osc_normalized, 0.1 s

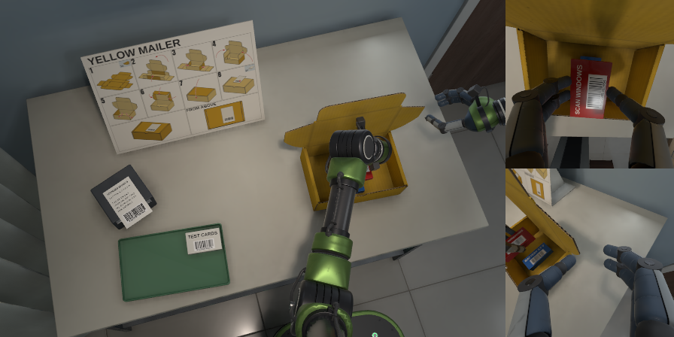R 653 -230 983, 51 57 -64, 74 -67 -1, 40, tips 0 -29 145, 12 28 147, -12 28 146. L 565 -25 921, 16 1 -99, 6 -100 0, 49, tips 0 33 145, 12 -34 147, -12 -34 147. Base. Camera 158 316 2144, 33 -6 -94, -14 -99 1

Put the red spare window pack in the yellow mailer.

[0.000, 0.000, 0.000, 0.000, 0.000, 0.000, 0.36, 0.000, 0.000, 0.000, 0.000, 0.000, 0.000, 0.000, 0.000, 0.000, -0.003, -0.003, -0.098, 0.000, 0.000, 0.000, 0.45, 0.000, 0.000, 0.000, 0.000, 0.000, 0.000, 0.000, 0.000, 0.000, 0.000, 0.000, 0.000]
